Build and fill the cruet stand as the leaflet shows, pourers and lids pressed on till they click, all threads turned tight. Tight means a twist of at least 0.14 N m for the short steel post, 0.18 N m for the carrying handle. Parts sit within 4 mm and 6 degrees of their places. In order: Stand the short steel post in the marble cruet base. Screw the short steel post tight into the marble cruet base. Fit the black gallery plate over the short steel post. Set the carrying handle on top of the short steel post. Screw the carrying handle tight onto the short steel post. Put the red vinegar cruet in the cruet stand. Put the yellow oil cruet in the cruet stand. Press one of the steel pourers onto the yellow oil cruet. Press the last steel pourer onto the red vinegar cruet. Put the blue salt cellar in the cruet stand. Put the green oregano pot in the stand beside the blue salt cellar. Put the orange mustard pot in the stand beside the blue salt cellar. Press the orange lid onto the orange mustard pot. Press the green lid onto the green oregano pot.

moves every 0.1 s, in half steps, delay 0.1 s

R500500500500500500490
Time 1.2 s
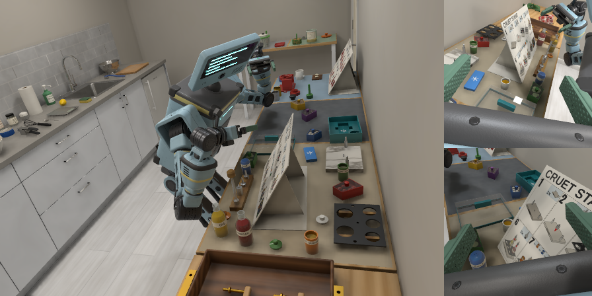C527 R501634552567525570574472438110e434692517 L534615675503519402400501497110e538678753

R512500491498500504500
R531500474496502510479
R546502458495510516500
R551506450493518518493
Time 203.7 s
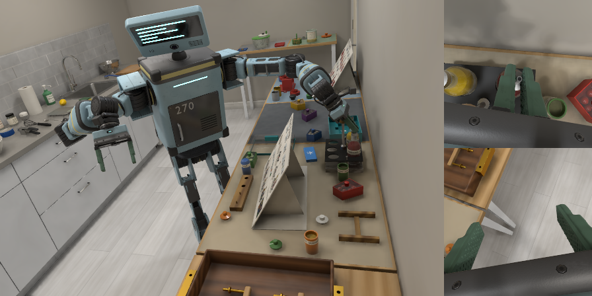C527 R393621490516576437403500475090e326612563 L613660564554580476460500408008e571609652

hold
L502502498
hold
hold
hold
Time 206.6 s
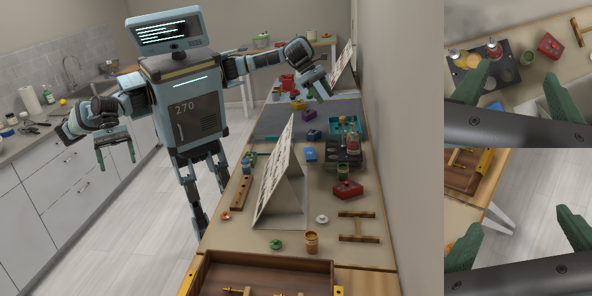C527 R393621490516576437403500475090e326612563 L581621569538581456424500435066e575594667

L391504513502536502500
L393516513500536500500
L393530513500538500500
L397538515500538502500
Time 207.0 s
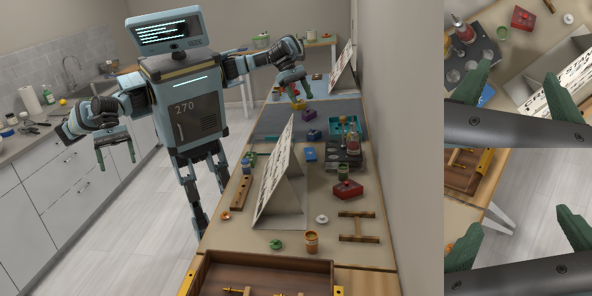C527 R393621490516576437403500475090e326612563 L558622572525581447410501457066e575596669

L401548517500538502500
L403554517500538502500e502514500
L407562517502538502500e502516496
L413566520500536502500e502522496
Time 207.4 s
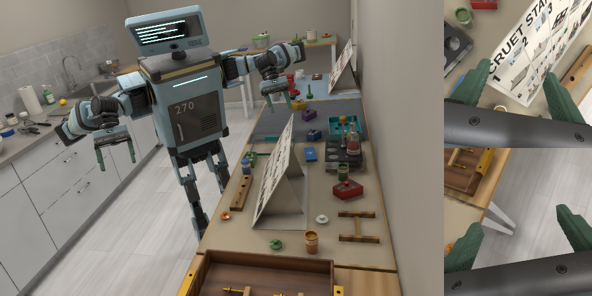C527 R393621490516576437403500475090e326612563 L536633576509581442401500484066e576599669

L417570520500534502500
L421572522500534502500
L425576524500534502500
L429580525500534502500
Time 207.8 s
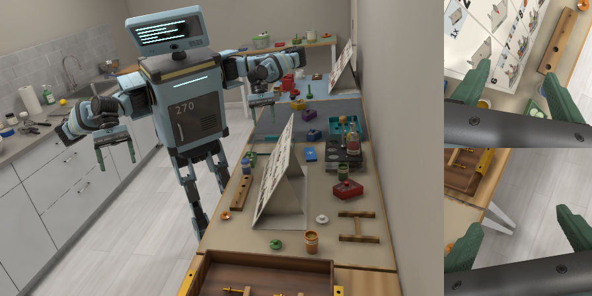C527 R393621490516576437403500475090e326612563 L519648580494581442401500510066e576606666

L435584527500532502500e495538486
L439586527500528500500e495540486
L445584527500526500500e493544486
L453580526500522502500e493544490
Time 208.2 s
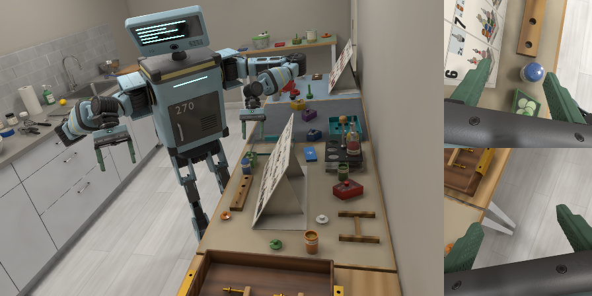C527 R393621490516576437403500475090e326612563 L505666586481581445405500532066e574615663

L465570520500512502500
L477550511
L490526505500502500500
hold
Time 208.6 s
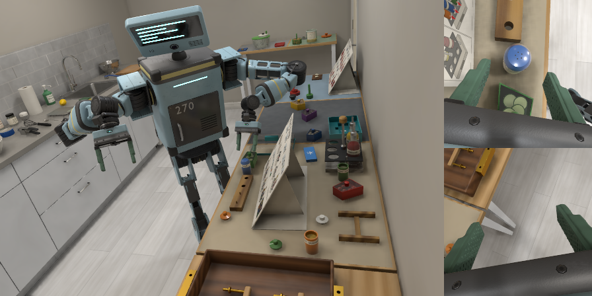C527 R393621490516576437403500475090e326612563 L498680589476581447408499540066e573622662

hold
hold
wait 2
L500498498
hold
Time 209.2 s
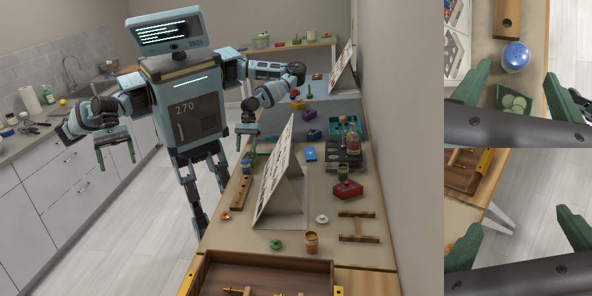C527 R393621490516576437403500475090e326612563 L498680589476581447408499540066e573622662

hold
hold
L498510492
L495520482
L491530476500498500500
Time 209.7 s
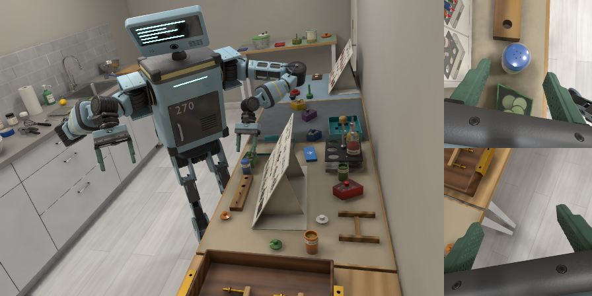C527 R393621490516576437403500475090e326612563 L498681588476581447408499540066e572623660

L491532472
L491532476
L491530480498500500500e489514477
L493524486e491510482
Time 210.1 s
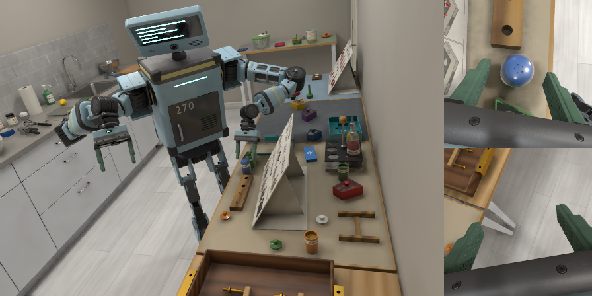C527 R393621490516576437403500475090e326612563 L496688582477581447408499539066e570627655

L495516490e493508490
L496508496
L500502498
hold
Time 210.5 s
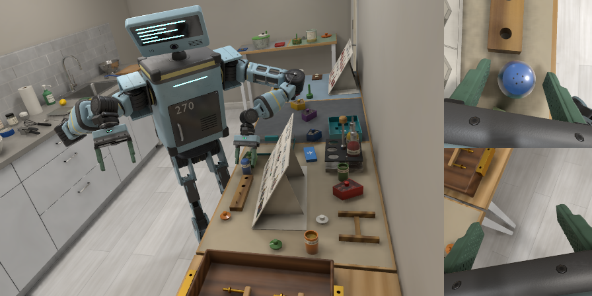C527 R393621490516576437403500475090e326612563 L495691580476581446408500539066e569629653

L500500500500500500469
hold
hold
hold
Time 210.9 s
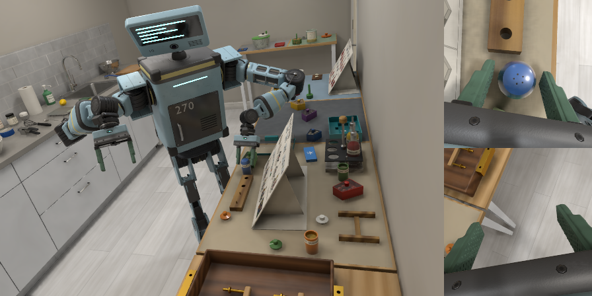C527 R393621490516576437403500475090e326612563 L495691580476581446408500539042e569629653

hold
hold
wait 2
L502474498
L502446496
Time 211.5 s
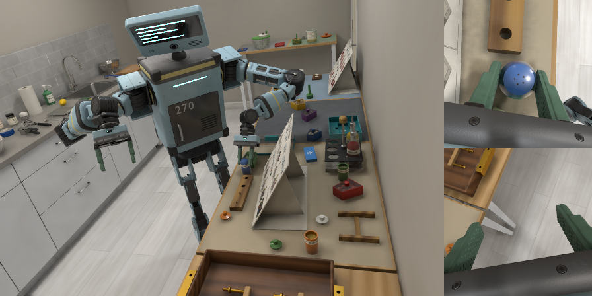C527 R393621490516576437403500475090e326612563 L495689580476581446408499539041e569628653

L507420488500492498500
L509406482500484498500e505450480
L513396477500478500500e501444476
L517396475500474500500e499446478
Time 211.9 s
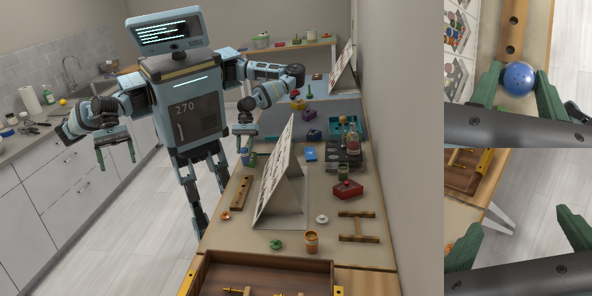C527 R393621490516576437403500475090e326612563 L497670577482581444405500530041e570618650

L523398473500470500500e495446480
L529400475500468500500e493444480
L533402476500466500500e493444482
L537404476500464498500e493446484
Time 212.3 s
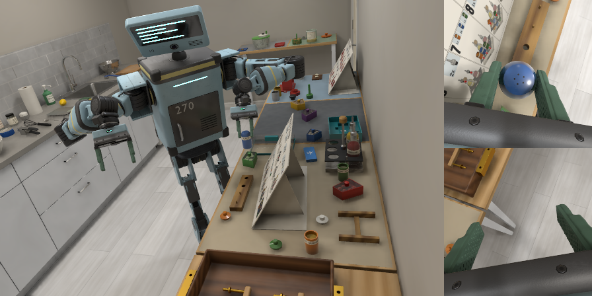C527 R393621490516576437403500475090e326612563 L503648572495581442400499507041e569606646

L545402476500464498500e491444490
L551406478500464500500e492446496
L561412481500464500500
L569418483500464498500
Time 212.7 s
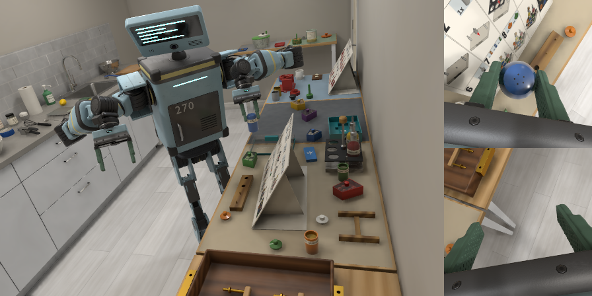C527 R393621490516576437403500475090e326612563 L514628567511581443402499480041e568595645

L581428488500462498500
L590442492500462498500
L600462499500464500500
L606480503498464500500
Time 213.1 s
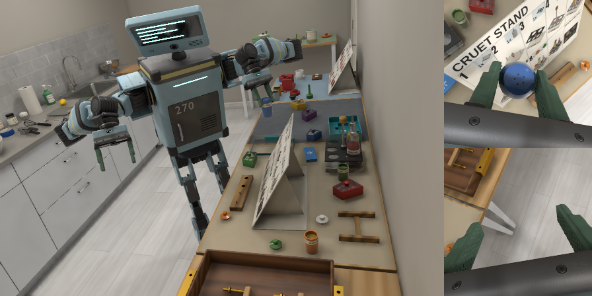C527 R393621490516576437403500475090e326612563 L532615566526581448411500454041e568590649

L610502509498466498500e516504539
L607520515500468498500e516510539
L601534519500468500500e516518537
L595546521500470500500
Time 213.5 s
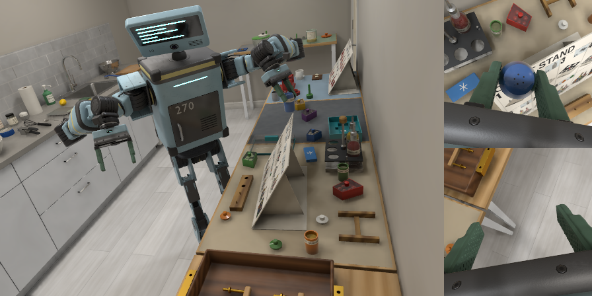C527 R393621490516576437403500475090e326612563 L555618569539581456425500434041e572592657

L589556520500472498500
L583564522500476498500
L575570522500486500500
L571574522500494500500
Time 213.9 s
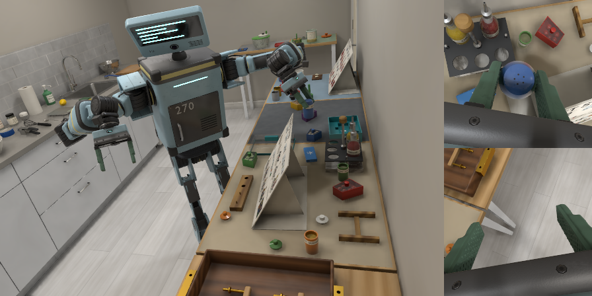C527 R393621490516576437403500475090e326612563 L574632573546581463437500422041e575599664

L565580521
L561584521
L555588519e504524534
L549590518
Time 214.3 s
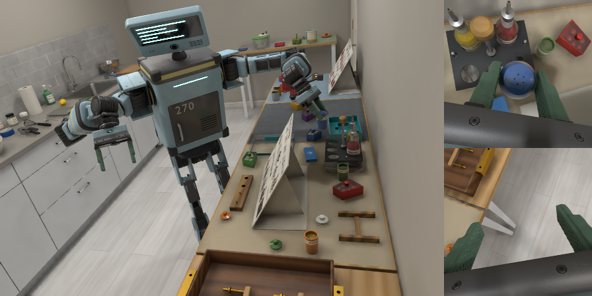C527 R393621490516576437403500475090e326612563 L587650577546581464438500422041e576606673

L541590516
L531590514
L520574509
L510558506
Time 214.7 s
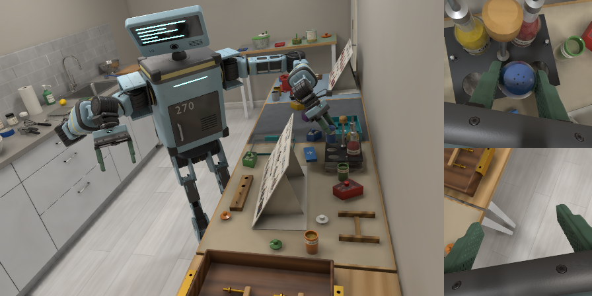C527 R393621490516576437403500475090e326612563 L595668580546581464438500422041e576612675

L504532502
hold
hold
hold
hold
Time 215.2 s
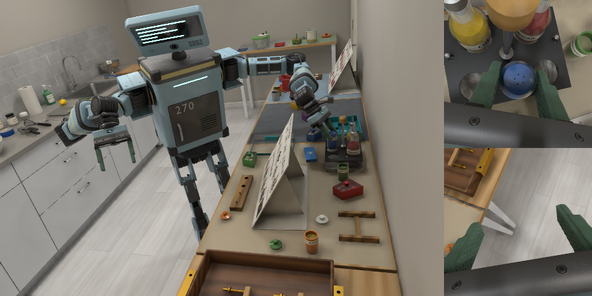C527 R393621490516576437403500475090e326612563 L595673580546581464438500422041e576614675

hold
L500500500
L500504500498500500500
L500508500496500502500
L500508502
L500508502498500500500
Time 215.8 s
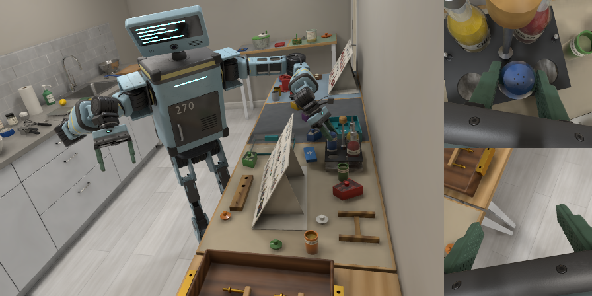C527 R393621490516576437403500475090e326612563 L595674580546581462438498422041e576614676

L500510500
L500512500
L500510500
L500510500
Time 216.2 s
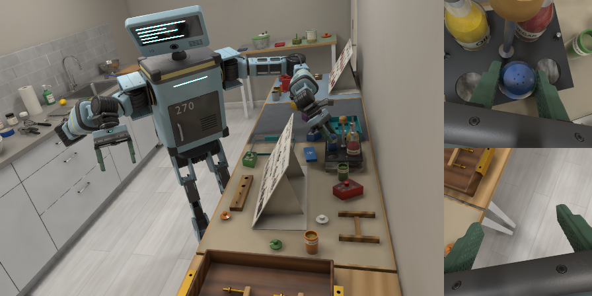C527 R393621490516576437403500475090e326612563 L595676580546580462438498422041e576615676

L500510500
L500510500
L500510500
L500512500
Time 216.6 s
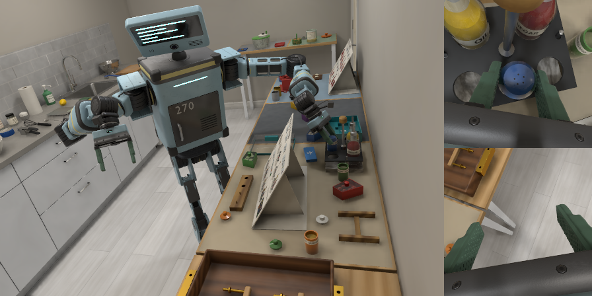C527 R393621490516576437403500475090e326612563 L595678580546580462438498422041e576616675

L500510500
L500510500
L498510500
L498512500e500496496
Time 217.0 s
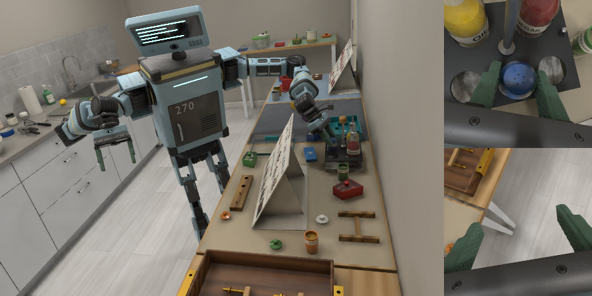C527 R393621490516576437403500475090e326612563 L595681580546580462438498422041e576617675

L500510500
L500510500
L500512500
L500512500
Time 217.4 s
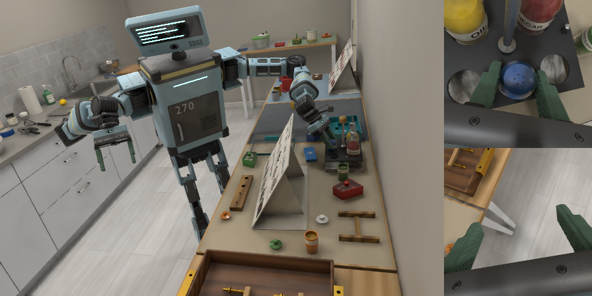C527 R393621490516576437403500475090e326612563 L595684580546580462438498422041e576617674

L500510500
L500510500
L500510500
L500500500
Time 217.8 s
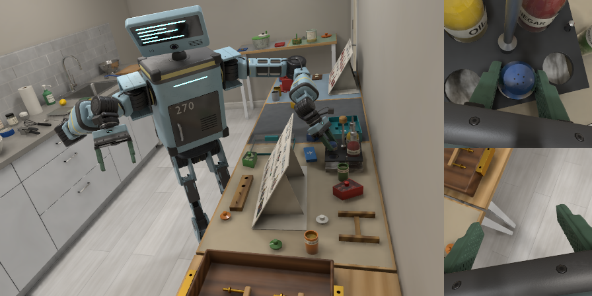C527 R393621490516576437403500475090e326612563 L595685580546580462438498422041e576617674

hold
hold
hold
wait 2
L500500500500500500510
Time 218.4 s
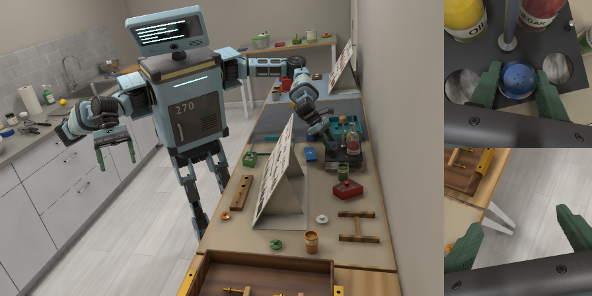C527 R393621490516576437403500475090e326612563 L595685580546580462438498422041e576617674

L498500500500500500508
hold
hold
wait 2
L496478506
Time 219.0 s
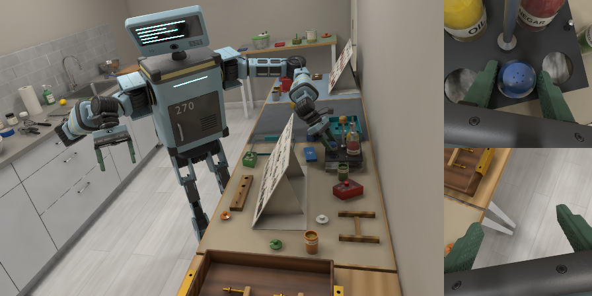C527 R393621490516576437403500475090e326612563 L595685580546580462438498422049e576617674

L490454509
L482428507500506500500
L476418501500514500507
L473418489500522500500
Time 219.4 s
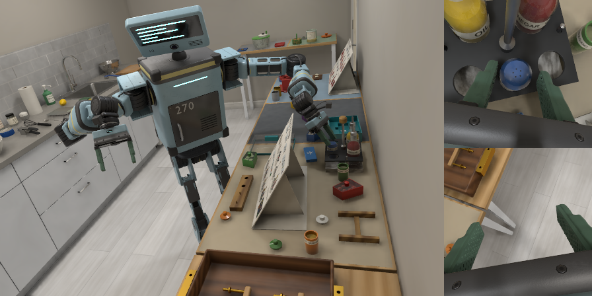C527 R393621490516576437403500475090e326612563 L592674582545580460435498424050e577613678

L471428473500530500503
L476448457500532500500
L483472443498530500505e499486470
L491502433498532498500
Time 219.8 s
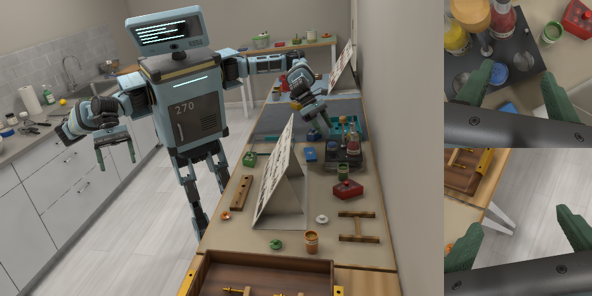C527 R393621490516576437403500475090e326612563 L586661575536580452421498439064e577610676

L499524430498532498500
L505546430496530498500
L509560432494526498500
L515566439496516498500
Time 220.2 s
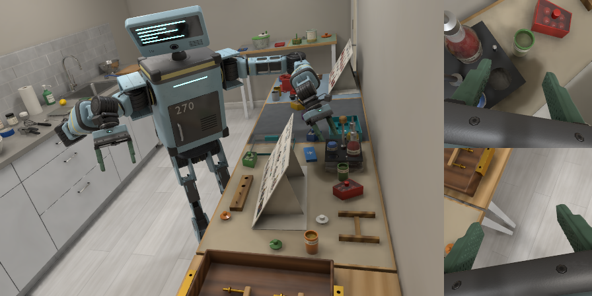C527 R393621490516576437403500475090e326612563 L587667560525578443409499458064e575613666

L517564447496506498503
L514554461
L511540473
L507520486
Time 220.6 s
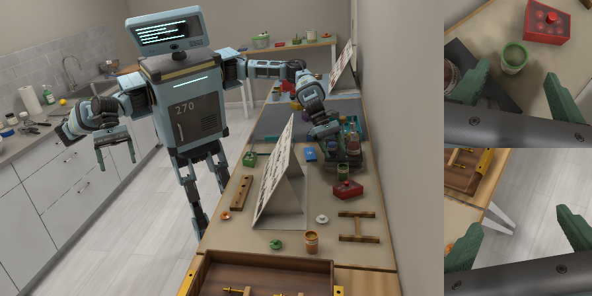C527 R393621490516576437403500475090e326612563 L590679550523577440407500463067e572619656

hold
hold
L500500500
hold
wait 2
